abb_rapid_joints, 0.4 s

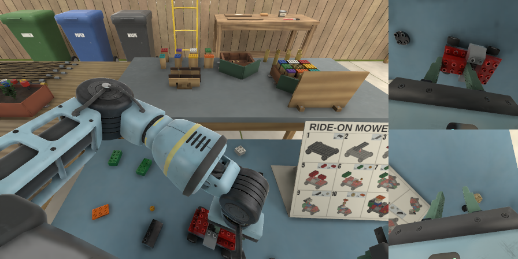R joints 122 68 -105 136 83 -81 -20, 359 -281 862, 0 -1 -100, -100 3 0, 41. L joints 116 11 -108 112 80 -74 -79, 361 -9 800, 0 -1 -100, 3 100 -1, 47. Torso joints 389. Base. Head 20 43. Camera 198 28 1297, 69 25 -68, 34 -94 0
T_ROB_R: MoveAbsJ [122.3,67.9,-105.2,135.8,82.5,-81.3,-20.1], vmax, fine, tool0;
T_ROB_R: g_MoveTo 40.8;
T_ROB_L: MoveAbsJ [115.6,10.8,-107.5,112.1,80.2,-73.9,-78.8], vmax, fine, tool0;
T_ROB_L: g_MoveTo 46.5;
Set_torso [388.8];
Set_base [0.0,0.0,0.0];
Set_head [19.8,43.0];

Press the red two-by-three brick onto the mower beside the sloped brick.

T_ROB_R: MoveAbsJ [122.3,67.8,-105.2,135.6,82.6,-81.3,-20.2], vmax, fine, tool0;
T_ROB_L: MoveAbsJ [114.5,10.7,-108.5,111.2,79.1,-73.3,-79.3], vmax, fine, tool0;
T_ROB_L: g_MoveTo 36.7;
Set_base [0.1,0.0,0.0];
